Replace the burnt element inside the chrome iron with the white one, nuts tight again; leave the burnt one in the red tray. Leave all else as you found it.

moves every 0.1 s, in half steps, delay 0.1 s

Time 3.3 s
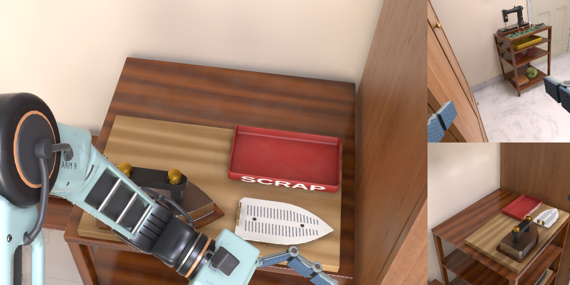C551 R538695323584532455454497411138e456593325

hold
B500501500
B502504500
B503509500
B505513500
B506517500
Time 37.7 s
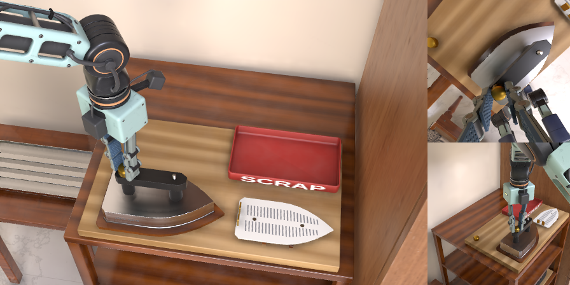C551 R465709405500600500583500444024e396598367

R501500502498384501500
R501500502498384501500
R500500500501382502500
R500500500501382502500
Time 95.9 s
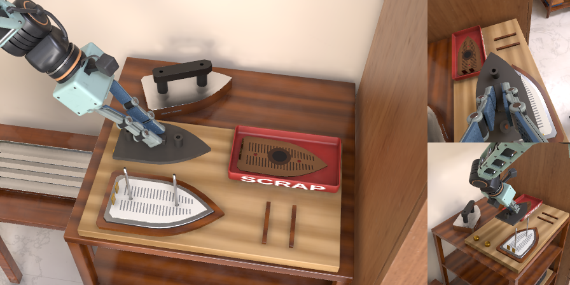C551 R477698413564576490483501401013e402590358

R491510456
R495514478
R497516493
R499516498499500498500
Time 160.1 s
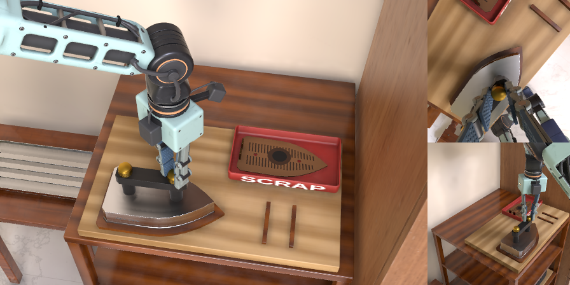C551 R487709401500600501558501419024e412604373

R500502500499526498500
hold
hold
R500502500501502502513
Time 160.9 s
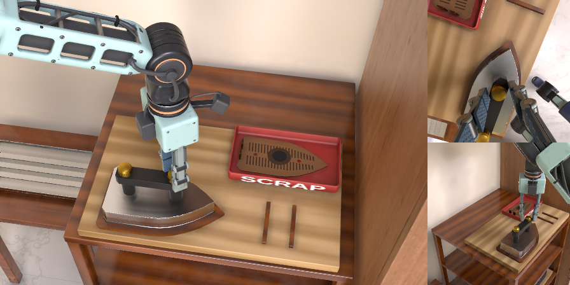C551 R487709401500600500540500409036e410606375

R502482499e494498501
R502462499500498500508e486496498
R500460500505486496500e483484486
R501468502509476492503
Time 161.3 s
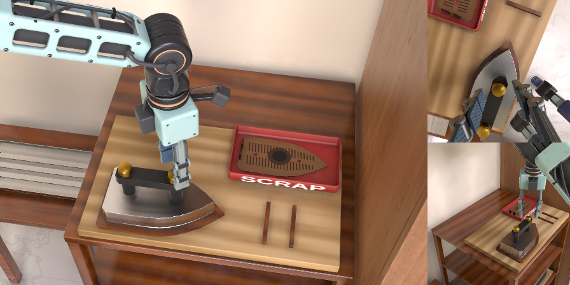C551 R487703401501600502544501410050e407604374

R500472500510470489500
R500472500511468486504
R501472502511466484500
R501472502509468485504
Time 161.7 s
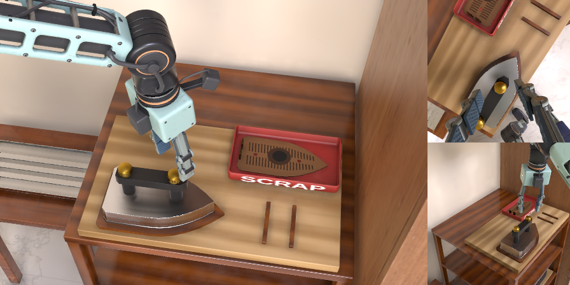C551 R487698401509599510562503421057e404598367

R501472502509468485500
R500472500508468483503
R500472500508470483500
R501472502508470483504
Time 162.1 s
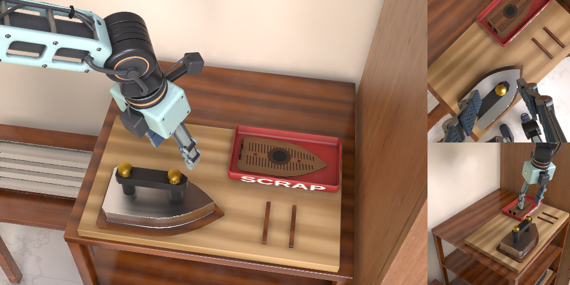C551 R487692401517597520579499439065e401590357

R501472502507468482500
R500472500505470481503
R500474500505472481500
R501476502504474483500
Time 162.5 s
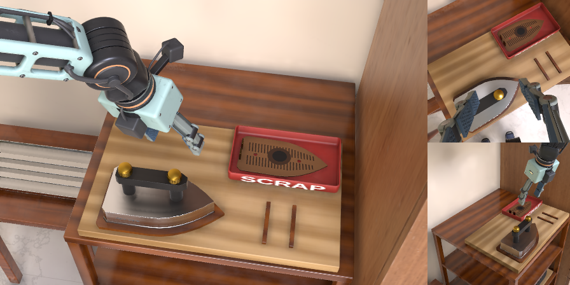C551 R487685401525592529590489458072e401583344

R503486501502486490500
R500496500501496497500
R500500500
R500500500
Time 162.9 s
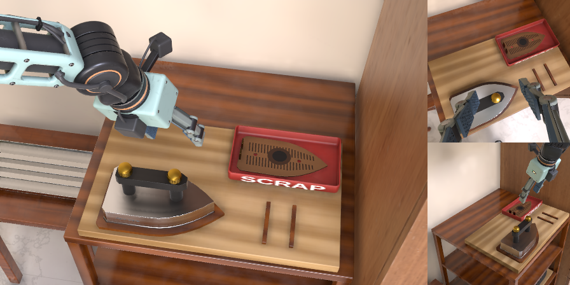C551 R488683401528590533593484467072e401580337

hold
hold
hold
hold
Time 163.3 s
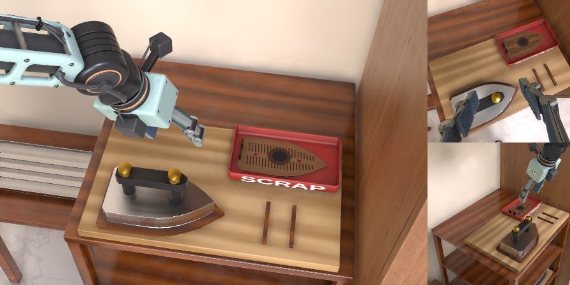C551 R488683401528590533593484467072e401580337

hold
hold
hold
hold
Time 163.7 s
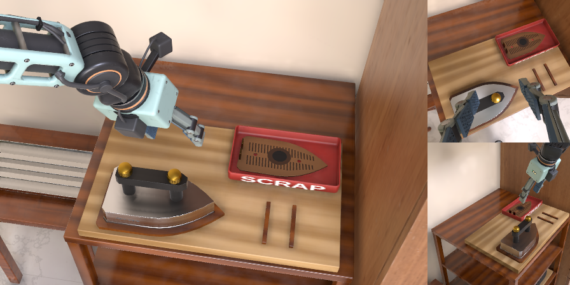C551 R488683401528590533593484467072e401580337

hold
hold
hold
hold
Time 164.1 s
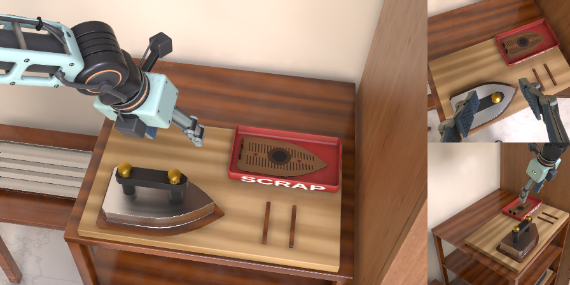C551 R488683401528590533593484467072e401580337

done
